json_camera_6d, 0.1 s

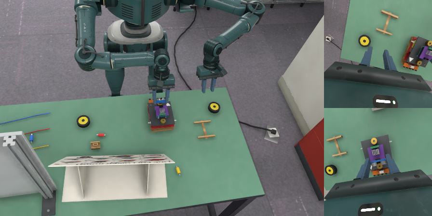R -5 -33 1301, -2 82 58, -98 9 -16, 44. L 211 -86 1337, 0 78 62, -96 17 -22, 32. Base. Camera 1194, 9 -55 -83
{"right": {"position": [-0.005, -0.033, 1.301], "rotation": [0.181, 0.569, -0.802, -0.983, 0.087, -0.160], "gripper": 0.044}, "left": {"position": [0.211, -0.086, 1.337], "rotation": [0.275, 0.600, -0.751, -0.961, 0.172, -0.215], "gripper": 0.032}, "base": [0.000, 0.000, 0.000]}

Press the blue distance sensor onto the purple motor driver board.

{"right": {"position": [-0.004, -0.034, 1.303], "rotation": [0.184, 0.566, -0.804, -0.983, 0.083, -0.167], "gripper": 0.034}, "left": {"position": [0.211, -0.086, 1.337], "rotation": [0.275, 0.600, -0.751, -0.961, 0.171, -0.216], "gripper": 0.032}, "base": [0.000, 0.000, 0.000]}
